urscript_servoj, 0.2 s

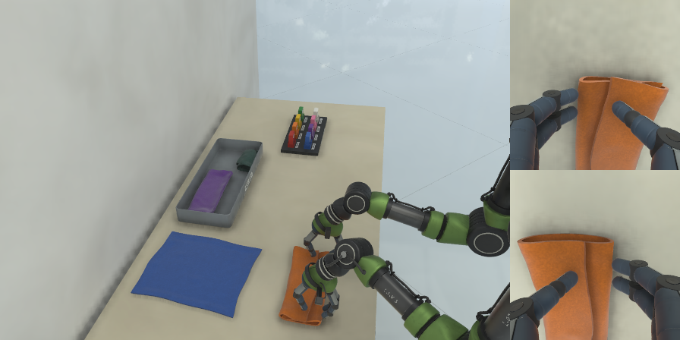R joints -3 1 101 11 -59 164, 550 -172 42, 7 2 -100, -95 -30 -8, 38, tips 0 -28 145, 12 27 146, -12 27 146. L joints -30 2 100 -30 -68 -136, 508 38 42, 7 1 -100, 98 18 8, 38, tips 0 28 145, 12 -27 146, -12 -27 147. Torso joints 658. Base. Camera 268 891 1080, 35 -75 -55, -92 -40 -4
servoj([-0.0610, 0.0110, 1.7703, 0.1973, -1.0271, 2.8615]) # right
rq_move(177) # right
set_thumb([0.000, -0.028, 0.145]) # right
set_index([0.012, 0.027, 0.146]) # right
set_middle([-0.012, 0.027, 0.146]) # right
servoj([-0.5287, 0.0351, 1.7422, -0.5162, -1.1893, -2.3786]) # left
rq_move(178) # left
set_thumb([0.000, 0.028, 0.145]) # left
set_index([0.012, -0.027, 0.146]) # left
set_middle([-0.012, -0.027, 0.147]) # left
set_torso([0.658])
set_base([0.000, 0.000, 0.0000])

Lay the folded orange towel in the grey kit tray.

servoj([-0.0573, -0.0461, 1.8205, 0.2116, -0.9639, 2.8549]) # right
set_thumb([0.000, -0.029, 0.145]) # right
set_index([0.012, 0.028, 0.146]) # right
servoj([-0.5663, -0.0112, 1.7811, -0.5845, -1.1574, -2.3209]) # left
set_index([0.012, -0.028, 0.147]) # left
